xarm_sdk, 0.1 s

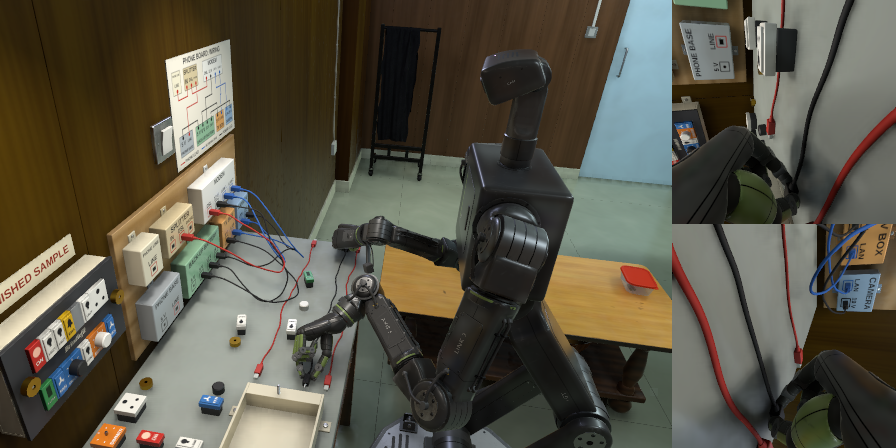R 397 -319 15, 0 -73 -68, 100 1 -1, 1, tips 15 35 124, 16 59 125, 6 44 69, -10 40 61, -21 40 55. L 399 230 15, 1 75 -67, -100 1 0, 2, tips 15 -34 124, 16 -58 125, 6 -44 72, -10 -40 63, -21 -40 57. Base. Camera 241 997 794, 13 -88 -46, -98 -17 5
right.set_servo_cartesian([396.6, -319.0, 15.0, -179.1, 47.1, 90.9])
right.set_gripper_position(11)
right.move_thumb(15.2, 35.4, 123.7)
right.move_index(16.0, 59.3, 125.2)
right.move_middle(6.4, 43.9, 69.4)
right.move_ring(-9.9, 40.5, 61.4)
right.move_little(-20.8, 39.6, 55.5)
left.set_servo_cartesian([398.6, 229.9, 14.6, -179.6, 48.3, -90.1])
left.set_gripper_position(17)
left.move_thumb(15.0, -34.2, 123.8)
left.move_index(15.9, -58.0, 124.9)
left.move_middle(6.0, -44.3, 71.9)
left.move_ring(-10.3, -40.2, 63.0)
left.move_little(-21.5, -39.5, 56.8)
base.move(0.0, 0.0, 0.0)

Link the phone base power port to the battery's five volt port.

right.set_servo_cartesian([396.8, -317.5, 26.0, -179.2, 47.1, 90.9])
right.set_gripper_position(0)
right.move_thumb(16.2, 47.0, 119.9)
right.move_index(18.0, 46.3, 120.1)
right.move_middle(6.4, 43.9, 67.4)
right.move_ring(-9.9, 40.5, 59.7)
right.move_little(-20.5, 40.1, 54.1)
left.set_servo_cartesian([399.0, 228.2, 25.9, -179.5, 48.3, -90.0])
left.set_gripper_position(0)
left.move_thumb(17.0, -48.1, 120.0)
left.move_index(17.7, -45.9, 120.5)
left.move_middle(6.0, -44.2, 69.7)
left.move_ring(-10.3, -40.3, 61.0)
left.move_little(-20.5, -40.5, 54.9)
